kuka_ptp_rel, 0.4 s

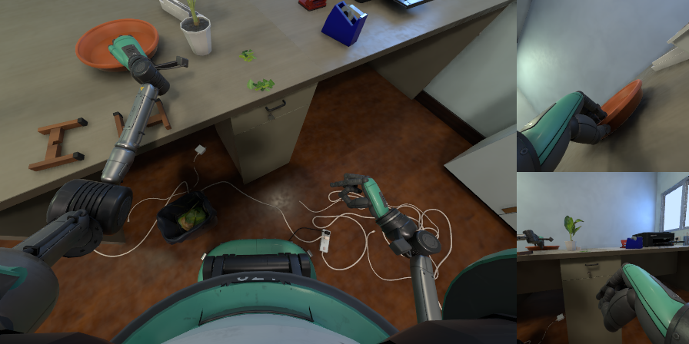R joints -29 1 26 118 108 -53 -58, 351 -235 678, 42 71 -57, 86 -10 51, 0, tips 21 44 81, 18 47 124, 7 44 75, -10 40 66, -22 39 60. L joints 49 18 -18 69 -50 -51 69, 761 384 792, 53 50 -69, -57 -39 -72, 0, tips 15 -40 124, 22 -53 126, 2 -52 125, -12 -56 120, -26 -52 109. Torso joints 145. Base. Head -1 51. Camera 182 -2 1158, 41 -2 -91, -2 -100 1

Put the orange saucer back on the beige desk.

L: PTP_REL {A1 0.01, A2 -0.11, A3 -0.13, A4 -0.76, A5 -0.58, A6 0.33, A7 0.84}
